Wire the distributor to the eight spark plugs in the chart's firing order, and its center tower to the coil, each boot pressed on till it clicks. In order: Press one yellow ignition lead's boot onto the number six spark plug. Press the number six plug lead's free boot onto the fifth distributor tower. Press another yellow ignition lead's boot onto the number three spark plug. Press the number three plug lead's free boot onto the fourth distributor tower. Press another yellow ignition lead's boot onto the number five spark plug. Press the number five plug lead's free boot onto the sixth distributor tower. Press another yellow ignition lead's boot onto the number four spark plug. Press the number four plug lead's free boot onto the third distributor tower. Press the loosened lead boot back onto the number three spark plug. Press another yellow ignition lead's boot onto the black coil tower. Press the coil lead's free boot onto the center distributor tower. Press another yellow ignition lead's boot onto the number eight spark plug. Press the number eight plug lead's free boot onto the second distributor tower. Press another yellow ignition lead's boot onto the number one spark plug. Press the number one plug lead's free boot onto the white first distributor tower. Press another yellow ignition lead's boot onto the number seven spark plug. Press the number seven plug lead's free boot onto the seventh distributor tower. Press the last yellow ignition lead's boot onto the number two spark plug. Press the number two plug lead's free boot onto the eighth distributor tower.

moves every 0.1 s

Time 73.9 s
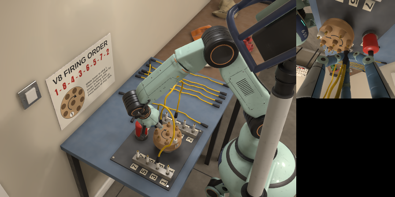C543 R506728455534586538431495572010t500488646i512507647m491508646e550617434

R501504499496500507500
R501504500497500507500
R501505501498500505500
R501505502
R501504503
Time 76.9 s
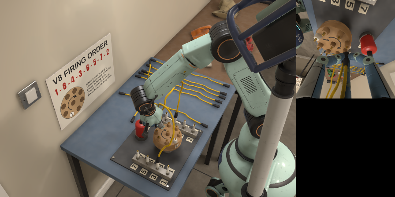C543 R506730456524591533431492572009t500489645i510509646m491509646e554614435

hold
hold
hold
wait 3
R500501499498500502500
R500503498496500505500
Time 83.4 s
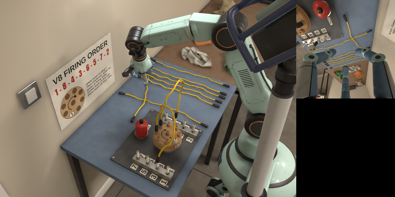C543 R494700503510595530477473593056t500464647i531518647m469518646e560613449

R539491538509506508500
R541493536511504511500
R542494535513503513500
R544495534513503513500
R544498532513503512500
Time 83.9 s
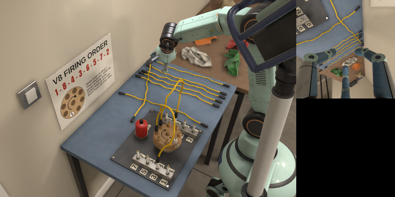C543 R518696523493587550492450586056t500464647i531518647m469518646e581604445

R545500530512504511500
R546502530511505510500
R544505538510507509500
R542508546509508509500
R539511543506508508500
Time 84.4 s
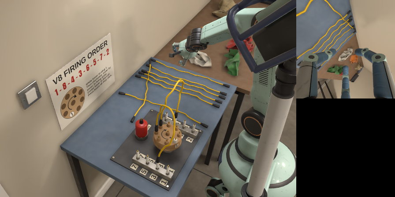C543 R542699543485574566512436575056t500464647i531518647m469518646e589602442

R539513535504507508500
R542518523499506508500
R545524512493505508500
R546528502490505508500
R548532493486506508500
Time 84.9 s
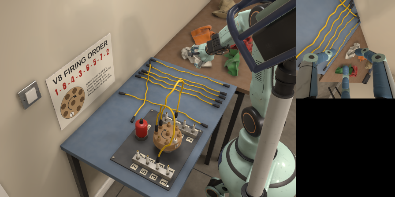C543 R566712550479577560530446579056t500464647i531518647m469518646e590603450

R550534481481507508500
R552537471478509507500
R546540475476509504500
R537542487475508500500
R531544493474506495500
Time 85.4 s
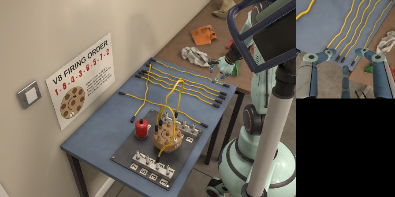C543 R590733538479594526546487588056t500464647i531518647m469518646e595607464

R525544494475505492500
R520542494479503490500
R514539495483501490500
R507533497489501492500
R503525499494500495500
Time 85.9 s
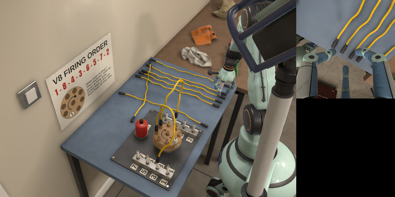C543 R598754534494600494550508586056t500464647i531518647m469518646e596620487

R501517499497499497500
R500510499
R500505500
R500502500
hold
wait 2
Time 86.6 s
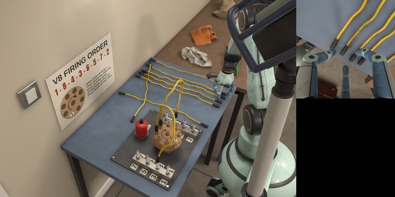C543 R599758534495600493549509587056t500464647i531518647m469518646e595623491

R500503500500501500500t500505500i495497500m504498500
R500506500
R501511500500501500500t500505500i495497500m504498500
R501514500500501500500t500505500i495497500m504498500
R501515500500501500500t500505500i495497500m504498500
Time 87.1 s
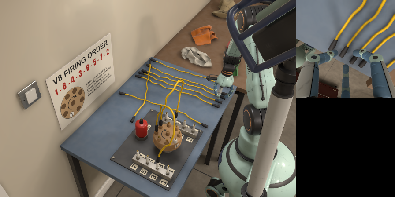C543 R599762534495600493551509586044t500470647i526515647m473516646e595626494

R501514500t500505500i495497500m504498500
R500513499t500505500i495497500m504498500
R499512499t500505500i495497500m504498500
R500510499t500505500i495497500m504498500
R500507500t500505500i495497499m504497500
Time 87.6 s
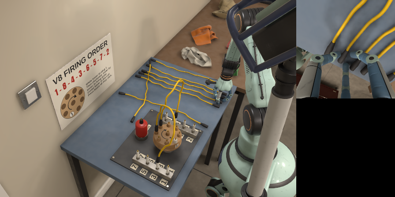C543 R599769534495600493551509585029t500478647i518510647m479512646e595630498

R500507499t500505500i496498500
R499508499t500505500i496498500m503498501
R499509499t500501500
R499510499i501501501m500501501
R499510498t500511495i490495495m509495496
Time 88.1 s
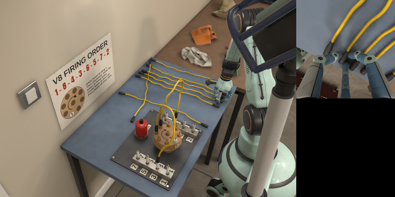C543 R599769534496600494551507585022t500481647i515507646m481510645e595630498

R499510498t500521489i479489487m520489489
Rt500527485i472484480m528485482
Rt500524486m522486484
Ri482484485m516487488
Ri483484485
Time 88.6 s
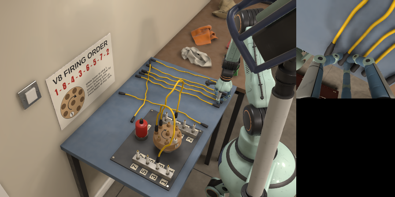C543 R599770533495600492551509585008t500484645i504509641m493508640e595631499

hold
hold
hold
hold
hold
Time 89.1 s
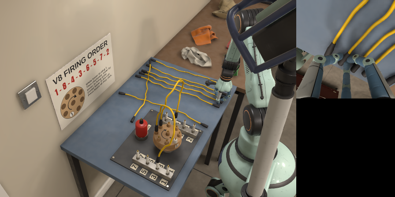C543 R599770533495600492551510585007t500485644i504509641m493507641e595631499

hold
hold
hold
hold
hold
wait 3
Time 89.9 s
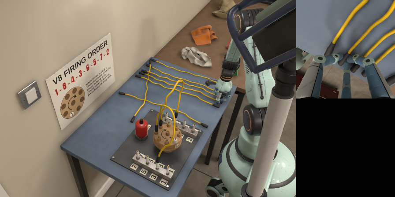C543 R599770533495600492551510585008t500485644i504509641m493508641e595631499

hold
hold
hold
hold
hold
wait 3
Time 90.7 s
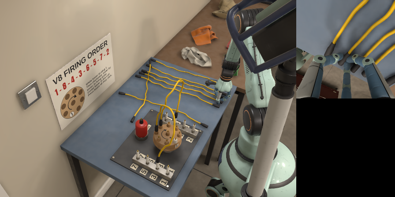C543 R599770533495600492551510585007t500485644i504507641m493509641e595631499

hold
R501501501
R499494501501501500500
R494481500502504501500
R489469498503507503500
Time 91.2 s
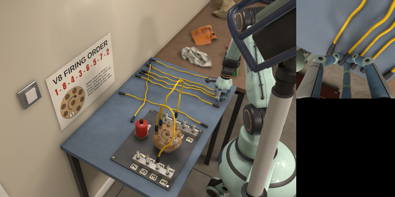C543 R597764533493600494555509583007t500485645i504507641m493509641e595628496

R481462496504511506500
R473459497505514508500
R467460496506516509500
R463462495507518511500
R460463494507517512500
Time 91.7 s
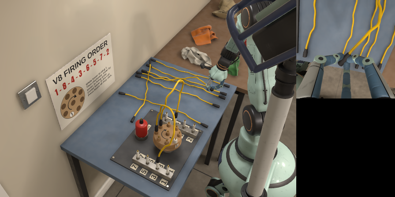C543 R579743532478597510575510565006t500486644i504508641m493508641e592613477

R460465494507515511500
R459466494507514511500
R457466494507513511500
R456468495507511511500
R456471496507510511500
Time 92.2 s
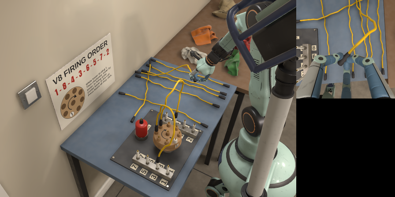C543 R558726530466589529586517548007t500485645i504508641m493508641e589605456

R452479505507509509500
R449488515506508506500
R446492516505507505500
R446492511505507505500
R446492505505508506500
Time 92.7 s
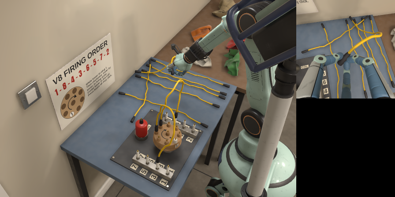C543 R527718536462580546591524535008t500485645i504509641m493508641e582606455

R446492500504508506500
R446492494503508506500
R446492490502508506500t500524486i485483485
R448493484501508505500
R450494478500508505500
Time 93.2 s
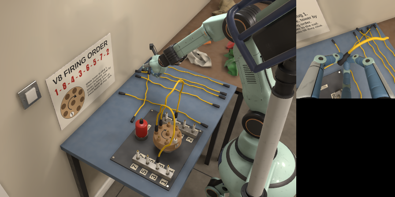C543 R498715531463575555593531521008t500484646i504509641m493508641e571609455

R452496471499508505500
R454498467498508505500
R457500461498508504500
R462502457497508503500
R468507454498508500500
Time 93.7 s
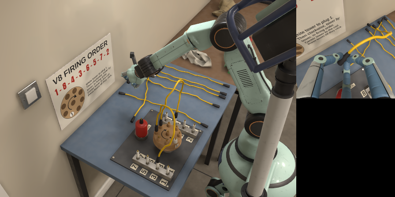C543 R475715511467575558592538504008t500484646i504509641m493508641e559614450

R475513454500508496500
R483513452502508494500
R491512448504508493500t500524485i485482486
R498509446505508492500
R503506445506508491500
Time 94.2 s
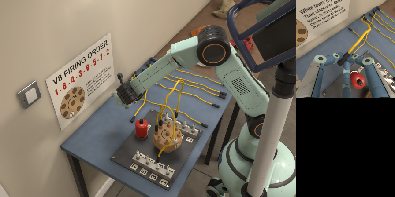C543 R469721483486574566596526491008t500484646i504509642m493508641e546620439

R507505446508508490500
R510505446511509490500
R512504446513509490500
R514504446515508490500
R516504448518508490500
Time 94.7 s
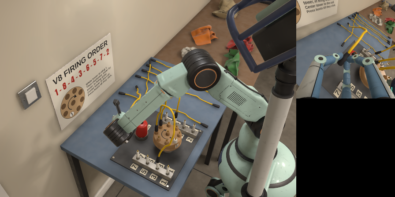C543 R474722457507559580597513481008t500484646i504509642m493508641e535630422

R518505448520508490500
R520507449522507490500
R522509452522505490500
R525513456521502489500
R526517464518500489500
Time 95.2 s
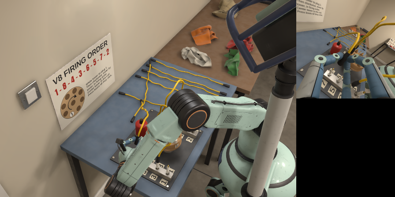C543 R487726427524518595597502476008t500484646i504509642m493508641e526651399

R524520477513498489500
R522523489509497490500
R516523500505497492500t500525485i486482486
R511521508503499494500
R506516511
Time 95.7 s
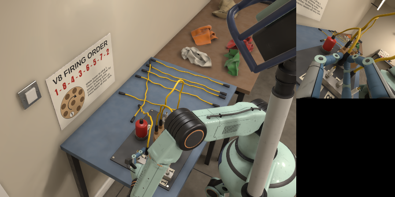C543 R496736424521503598597491479008t500484646i504509642m493508641e523664391

R503512511
R502508508
R501505505
R501502503
hold
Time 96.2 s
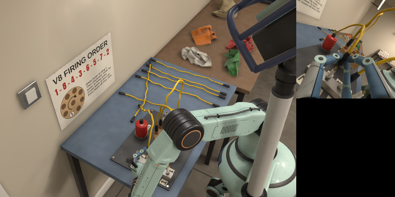C543 R497740428521503598597490479008t500484646i504508642m493508641e522666392

hold
hold
hold
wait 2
R498502498504500498500
R497504497507500497500
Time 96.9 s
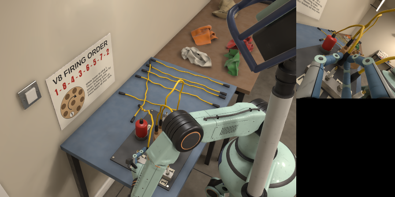C543 R497740428521500598597490479008t500484646i504508642m493508641e522667392

R497505496508500497500
R498505497508500498500
R499505499i487481486
R501505501
R502504502
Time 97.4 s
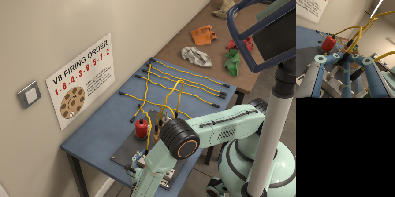C543 R496743427521490597597489478008t500484646i504508642m494508641e520675391

R502504502
R501503502
R501502501
R500503500
R500505500
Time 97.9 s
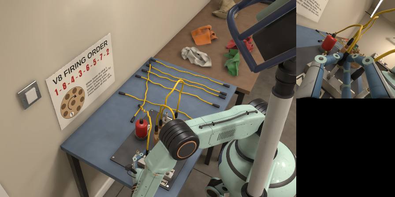C543 R497745427521490597597489478005t500486645i506506642m495507640e520676391

R499506500
R499508500i484485487
R500510499
R500511499500500499500i481486486m510488490
hold
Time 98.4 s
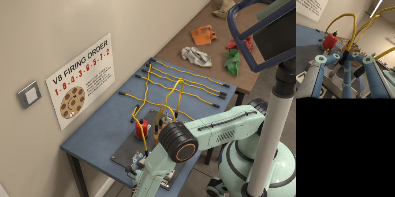C543 R496747427521489597597489477006t500485645i509506643m498507639e519680391

Rt500522487i478486483m510488490
R500505500
R500503500
hold
R500503500
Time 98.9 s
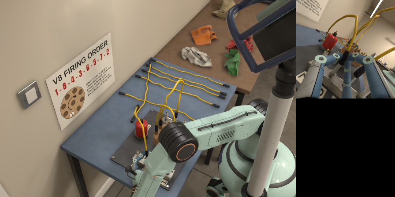C543 R496747427521489597597489477007t500484646i508507643m498508640e519679391

hold
hold
hold
R501500500
R501497500
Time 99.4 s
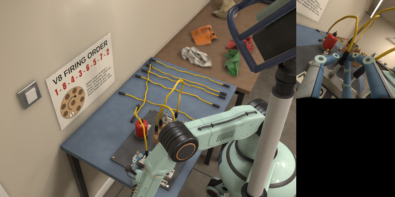C543 R496747427521490597597489478007t500484646i507507643m497508640e519679391

hold
Rt500525485i481485484
hold
hold
hold
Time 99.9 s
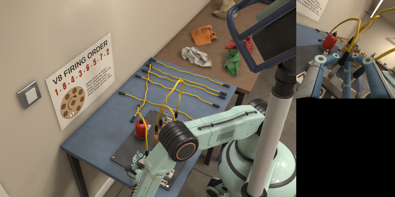C543 R496746427521490597597488478007t500484646i506507642m496508640e519678391

Ri482484484
Rt500523486i482486485m512489490
Rt500512494i491492494m506494495
R500501500t500499500i500500501m500500501
Rt500498500i502501500m498501500
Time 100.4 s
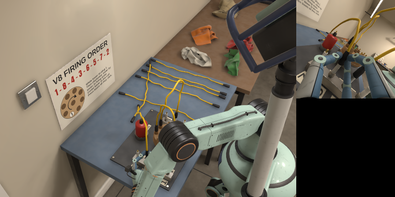C543 R496746427521490597597488477009t500482647i507508643m496508640e519679391

R500501500t500496500i503502500m496502501
Rt500489500i512506501m487505503
Rt500484499i517507502m483506504
R500501499t500489500i517506503m483506505
R500501498m488504503
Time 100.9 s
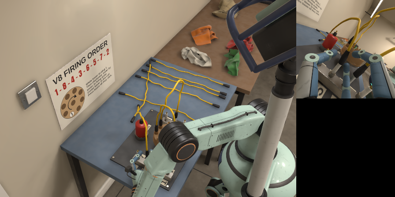C543 R496747427521490597597488477043t500467646i524515646m478515645e519679390

R499500494m492502502
R497498489499498499500t500501500
R495496483497495496500
R492493477495491494500
R489489474493487491500
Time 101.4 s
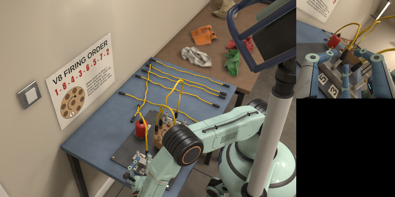C543 R493745418511494599597480488048t500467647i527516646m473516646e522677386

R487485473491483488500
R485481477490480486500
R483477481489477484500
R482474485489476483500
R481472486490476483500
